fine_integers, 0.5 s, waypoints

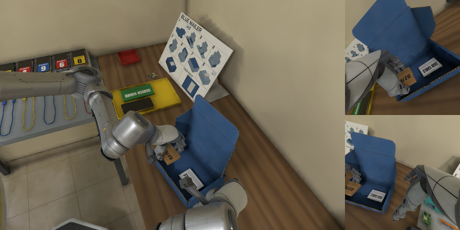R 600 -232 189, -1 42 -91, 100 0 -1, 74, tips 9 -10 133, 16 112 134, 7 47 80, -11 44 71. L 583 -18 119, 1 5 -100, -100 -7 -1, 47, tips 13 -19 134, 26 -82 136, 7 -82 135, -11 -47 60. Base. Camera 371 -407 795, 34 59 -74, 86 -50 -1
60026,-23167,18856,-19810,-19714,-4208,7352,874,-1016,13299,1599,11226,13400,663,4686,8025,-1071,4361,7108,58330,-1839,11854,-22709,21138,446,4695,1334,-1858,13390,2611,-8157,13554,710,-8190,13521,-1078,-4676,6025,0,0,0

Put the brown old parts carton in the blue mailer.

60072,-23107,18850,-19802,-19713,-4206,7355,904,-1034,13321,1633,11172,13431,665,4691,8013,-1070,4363,7051,61819,-2468,4540,-23101,20857,251,3328,1232,-3658,13006,2442,-7318,13417,700,-7323,13308,-1077,-4683,6026,-4,9,5
